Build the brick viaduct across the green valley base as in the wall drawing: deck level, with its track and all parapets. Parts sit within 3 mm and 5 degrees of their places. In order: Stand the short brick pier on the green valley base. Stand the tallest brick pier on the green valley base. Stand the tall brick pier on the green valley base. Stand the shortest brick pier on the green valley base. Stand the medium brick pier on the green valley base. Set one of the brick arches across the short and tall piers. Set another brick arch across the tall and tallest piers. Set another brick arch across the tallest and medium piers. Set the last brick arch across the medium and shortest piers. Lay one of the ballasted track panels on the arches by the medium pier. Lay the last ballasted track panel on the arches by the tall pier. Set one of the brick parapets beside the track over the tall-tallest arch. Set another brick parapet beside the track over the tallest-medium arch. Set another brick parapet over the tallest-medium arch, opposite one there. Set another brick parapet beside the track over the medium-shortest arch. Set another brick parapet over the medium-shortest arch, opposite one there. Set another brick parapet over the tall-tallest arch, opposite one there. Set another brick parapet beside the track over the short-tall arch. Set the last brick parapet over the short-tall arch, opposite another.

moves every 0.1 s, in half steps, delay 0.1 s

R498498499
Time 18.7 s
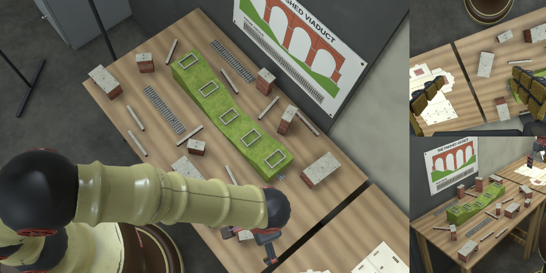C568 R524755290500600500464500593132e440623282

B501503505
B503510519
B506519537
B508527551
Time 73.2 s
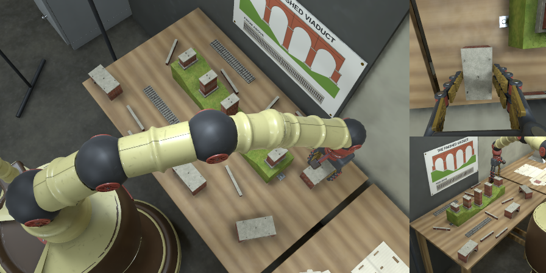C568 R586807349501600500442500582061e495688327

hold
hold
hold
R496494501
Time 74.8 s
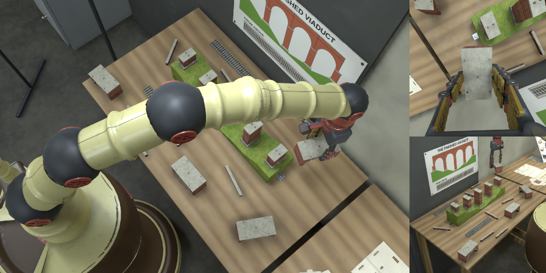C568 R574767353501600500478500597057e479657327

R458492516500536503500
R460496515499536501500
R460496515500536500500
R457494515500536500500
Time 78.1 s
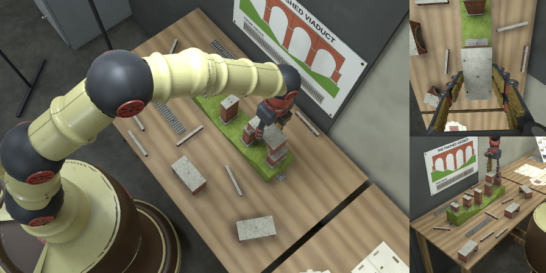C568 R539769367500600500579500561057e459641332

R497506500
R497502500
R497500500
hold
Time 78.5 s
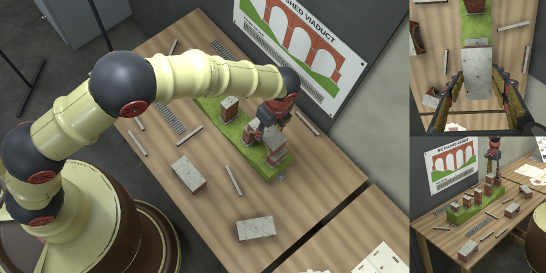C568 R539771367500600500579500561057e459642332

hold
R499498499500500500511
hold
hold
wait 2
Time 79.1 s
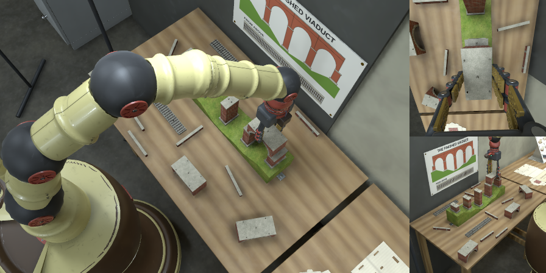C568 R539772367500600500579500561057e460643332

R497498500
hold
hold
R497492500
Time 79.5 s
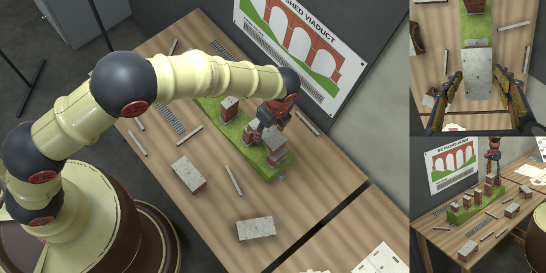C568 R539772367500600500579500561068e460643332

R499478499
R497460497
R496442490500496500500
R494434481500492500503
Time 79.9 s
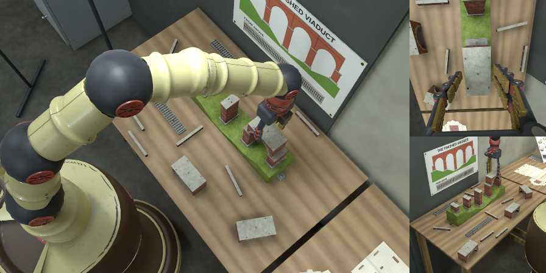C568 R539767366500600500579500562068e458641332

R493444466500484500500
R490466447500476500500
R489484434500470500500
R488492424499466501500
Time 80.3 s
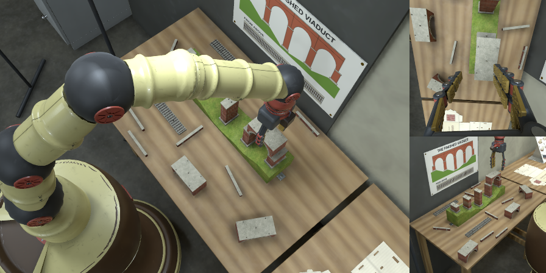C568 R538757357501600501569499572068e453635327

R487498420499464501500
R485500421500464500500
R485510424500464500500
R485524424497464500500
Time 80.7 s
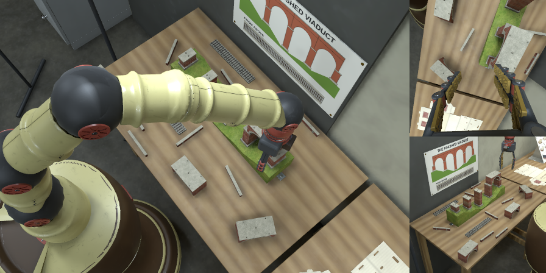C568 R536757340500600501547499588071e449632319

R487544426497464500500
R488558427497466500500
R487566426500466500500
R485570427500466500500
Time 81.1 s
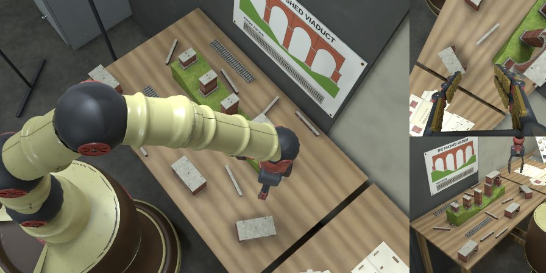C568 R534768324500600500522500598071e451633313

R485570427499466499500
R486570429499466499500
R488568436499470499500
R488566446497474500500
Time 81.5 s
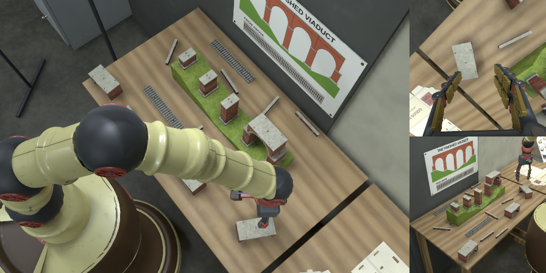C568 R532785308500600501496499600071e458639306

R490552463499482499500
R491536478499490499500
R496514493
R496502498
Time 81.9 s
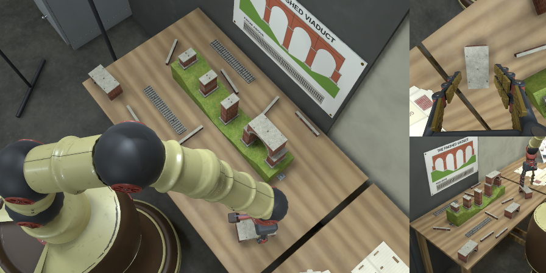C568 R530795301500600501485499599071e463645302

R499496501499500499500
hold
R499500499
R499512499
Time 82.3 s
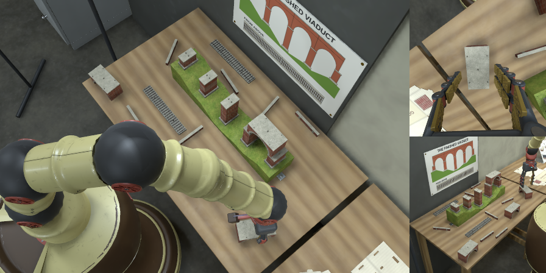C568 R530796301500600500484500599071e463645302

R499526501
R499536501
R497540500
R496532501
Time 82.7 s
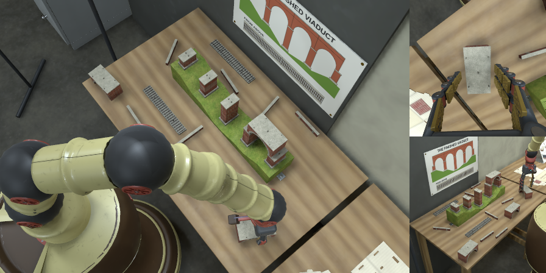C568 R531803301500600500485500599071e467649302

R496520501
R497506500
hold
hold
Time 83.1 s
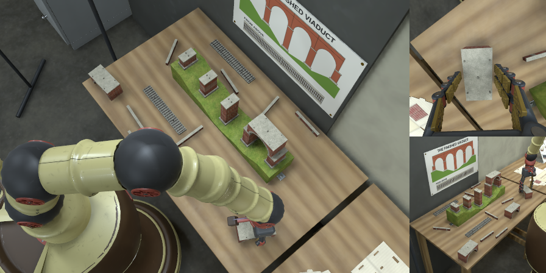C568 R531807301500600500485500599071e469652302

R497496500500500500477
hold
hold
hold
hold
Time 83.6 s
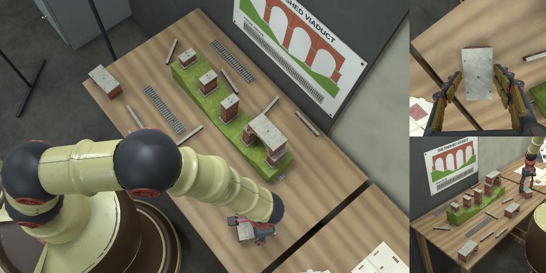C568 R531807301500600500485500599066e469652302

hold
hold
hold
R499494501
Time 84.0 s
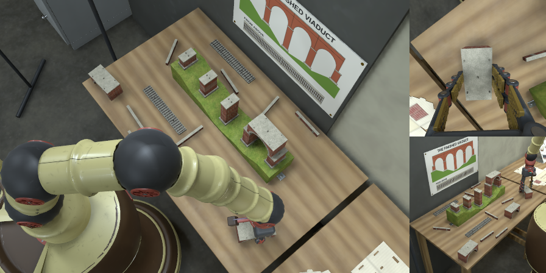C568 R531807301500600500485500599057e469652302

R496480504500502500500
R490462509500504500500
R479440522500510500500
R466426537500518500500
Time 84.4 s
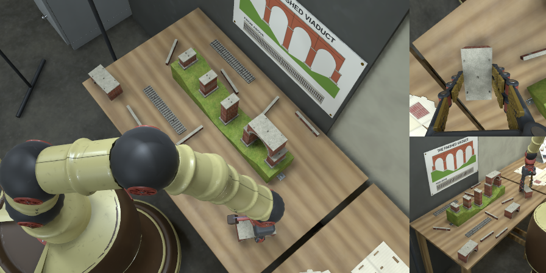C568 R530803302500600500486500599057e467650303

R458420552500526500500
R455422563500530500500
R460424572501532501500
R464426576501532501500
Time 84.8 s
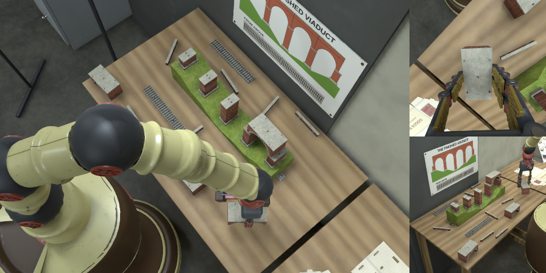C568 R522788312501600499504501600057e454638308

R469428579501532501500
R475428582501532501500
R482428584501530501500
R486430586501530501500
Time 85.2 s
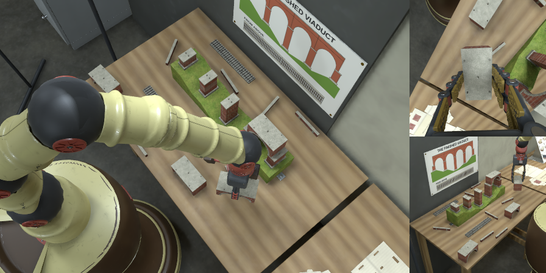C568 R515773329501600499528500596057e442630314

R491430589501530501500
R496434590501528501500
R503436592503528500500
R507442594503528500500
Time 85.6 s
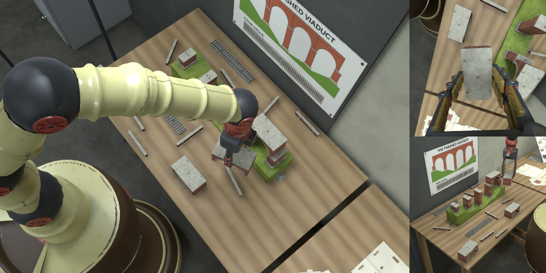C568 R513758348501600499548500588057e435625320

R511452595503528500500
R515466600501528501500
R519482601501528501500
R522496602501526499500
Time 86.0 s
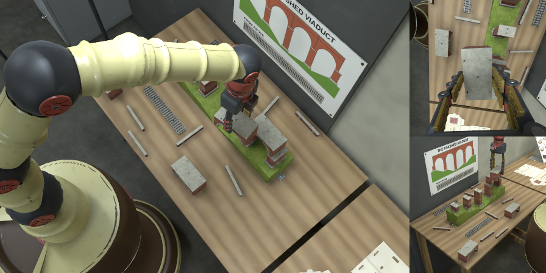C568 R515748369500600500566500576057e435626327

R520514587503522497500
R515534567503516500500
R510558537503510500500
R505572514
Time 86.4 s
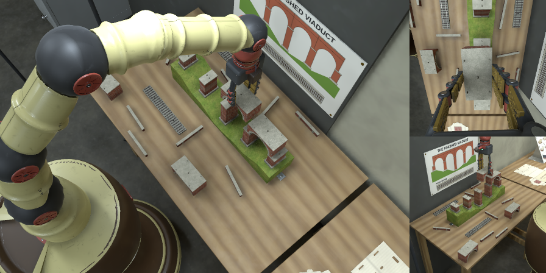C568 R519752389500600500577501564057e443632337

R501564501503502497500
R500546497
R500522497
R499506496500500500500
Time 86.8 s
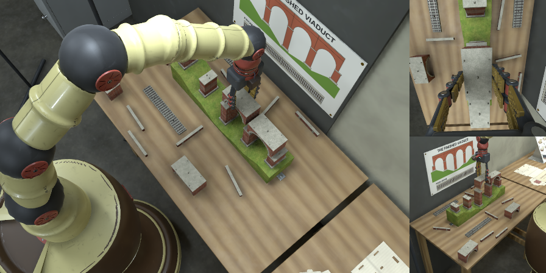C568 R520766391500600501579499562057e448638341

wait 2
R499496499
hold
R502498496
R505500490
